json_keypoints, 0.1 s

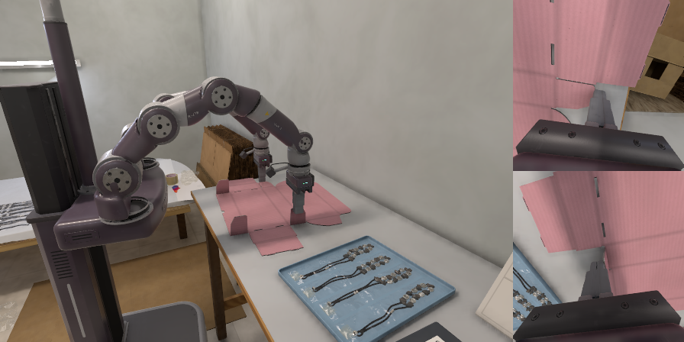R 561 -164 67, 0 -1 -100, 0 100 -1, 0. L 560 258 12, 0 1 -100, -1 100 1, 0. Base. Camera 229 -939 503, 23 91 -34, 96 -26 -3
{"right": {"points": [561.2, -163.2, 187.0, 561.0, -174.1, 67.1, 560.9, -154.1, 67.0]}, "left": {"points": [560.6, 256.4, 132.1, 560.2, 267.5, 12.2, 560.3, 247.5, 12.0]}, "base": [0.0, 0.0, 0.000]}

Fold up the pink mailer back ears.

{"right": {"points": [560.7, -127.1, 174.9, 560.8, -139.4, 54.9, 560.6, -114.4, 54.9]}, "left": {"points": [561.2, 255.0, 130.2, 560.7, 265.5, 10.2, 560.8, 245.3, 10.2]}}
